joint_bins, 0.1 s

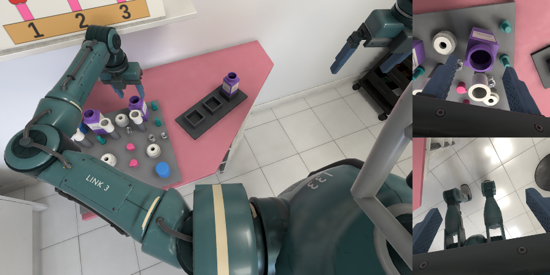R joints 129 38 -100 104 -57 97 -115, 392 -140 357, 0 0 -100, 0 -100 0, 110. L joints 95 66 -96 78 92 -88 9, 491 464 153, 0 0 -100, -4 -100 0, 59. Torso joints 366. Base. Camera 54 235 705, 44 -2 -90, -4 -100 1

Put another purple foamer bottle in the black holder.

128 128 128 128 128 128 128 255 124 128 128 128 127 133 126 138 128 128 128 128
